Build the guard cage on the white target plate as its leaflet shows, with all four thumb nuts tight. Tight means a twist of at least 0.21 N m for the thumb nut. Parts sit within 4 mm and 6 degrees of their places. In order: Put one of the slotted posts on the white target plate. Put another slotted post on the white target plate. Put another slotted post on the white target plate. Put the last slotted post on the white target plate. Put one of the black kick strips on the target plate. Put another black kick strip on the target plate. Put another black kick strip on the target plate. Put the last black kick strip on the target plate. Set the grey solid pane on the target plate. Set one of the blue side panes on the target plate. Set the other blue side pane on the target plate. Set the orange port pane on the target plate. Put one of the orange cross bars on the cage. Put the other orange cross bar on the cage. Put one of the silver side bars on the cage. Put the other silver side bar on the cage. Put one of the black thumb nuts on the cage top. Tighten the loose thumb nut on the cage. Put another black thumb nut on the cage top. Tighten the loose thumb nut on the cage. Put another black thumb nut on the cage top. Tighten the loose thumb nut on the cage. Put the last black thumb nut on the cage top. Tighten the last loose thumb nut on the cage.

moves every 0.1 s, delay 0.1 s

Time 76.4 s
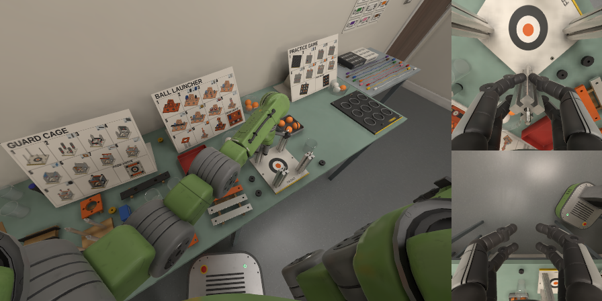C554 R650637288500600500415500448029t519477646i518523647m482523647r482477647e582599259 L539657360499600501473501404002t519509645i518492646m482492646r482510645e494594297

Li504531480m504531481r504467478
L499501498i504531480m504531481r504467478
Li504531480m504531481r504467478
Li504531480m504531481r504467478
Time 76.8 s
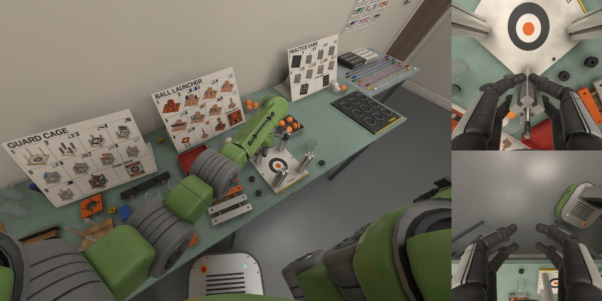C554 R650637288500600500415500448029t519477646i518523647m482523647r482477647e583599259 L540660361499600502473502404002t519509645i518492646m482492646r482510645e494595297

Lt498485493i503526486m503526486r503472484
L499500499t499494498i502511496m502510496r502488495
Lt500501500i500499500m500499500r500501500
Lm500499500
Lt500501500i500498500m500498500r500501500
Lt499502500i500498500m500498500r500501500
L498499498t499505500i500494500m500494500r500504500
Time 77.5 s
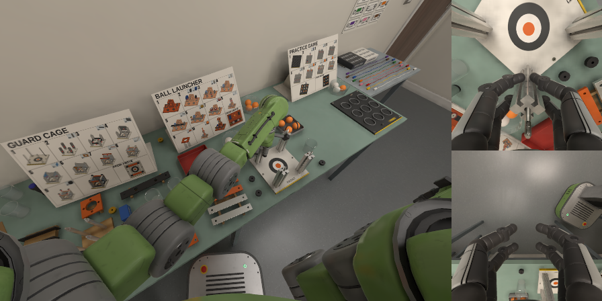C554 R650637288500600500415500448029t519477646i518523647m482523647r482477647e583599259 L540660361499600502473501404006t520512645i518489646m482490646r482513646e494595297

L498492498t499511500i500488500m500488500r500510500
L499481499t499512501i500487500m500488500r500510500
L499465499t500506501i500493500m500493500r500506500
L499451498m500498500
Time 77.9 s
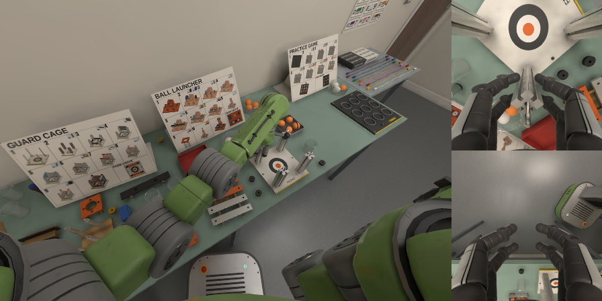C554 R650637288500600500415500448029t519477646i518523647m482523647r482477647e582599259 L539657360500600502473501404027t518522646i518479646m482480646r482521646e493594297

L499445498t500498500i500501500
L499447498t500499500
L499460499
L497476498
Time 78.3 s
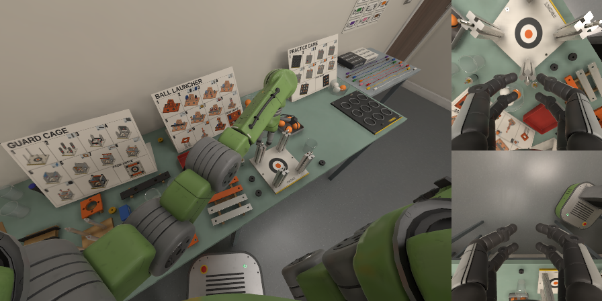C554 R650637288500600500415500448029t519477646i518523647m482523647r482477647e582599259 L540635360500600502473502404029t518523646i518477646m482477646r482523646e494582297

L487489497499499500500
L475497495499497500500
L457501492500495500500
L442501490500494500500
